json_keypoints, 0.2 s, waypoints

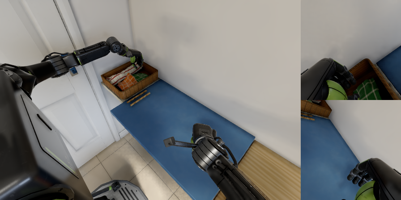R 460 -153 137, 12 7 -99, 84 53 14, 42, tips 15 19 125, 21 76 126, 4 76 125, -12 76 121, -28 77 109. L 630 418 141, 13 1 -99, -99 0 -13, 18, tips 15 -31 124, 21 -63 125, 4 -64 125, -13 -64 122, -28 -66 109. Base. Camera 162 -265 669, 44 54 -72, 75 -66 -4
{"right": {"points": [445.4, -161.4, 255.7, 434.2, -169.4, 132.5, 486.0, -136.6, 141.2], "thumb": [15.3, 18.6, 124.7], "index": [20.9, 75.7, 125.8], "middle": [3.9, 75.5, 125.4], "ring": [-12.4, 76.0, 121.4], "little": [-27.9, 77.4, 109.2]}, "left": {"points": [615.0, 417.0, 259.7, 611.4, 417.6, 138.2, 649.0, 417.7, 143.0], "thumb": [15.2, -30.5, 124.4], "index": [21.0, -63.2, 125.3], "middle": [3.7, -63.6, 124.9], "ring": [-12.8, -64.4, 122.0], "little": [-27.8, -66.0, 109.4]}, "base": [0.0, 0.0, 0.000]}

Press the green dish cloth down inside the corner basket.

{"right": {"points": [445.5, -161.8, 255.6, 434.2, -169.6, 132.4, 486.0, -136.8, 141.2], "thumb": [15.4, 18.8, 124.7], "middle": [3.9, 75.8, 125.4], "ring": [-12.4, 75.5, 121.3], "little": [-27.9, 77.6, 109.2]}, "left": {"points": [623.6, 430.0, 237.7, 623.3, 430.6, 116.2, 660.9, 431.3, 122.1], "thumb": [15.0, -30.3, 124.4], "index": [21.0, -63.1, 124.9], "middle": [4.1, -63.6, 125.2], "ring": [-12.8, -64.3, 122.0], "little": [-27.9, -65.8, 109.4]}}
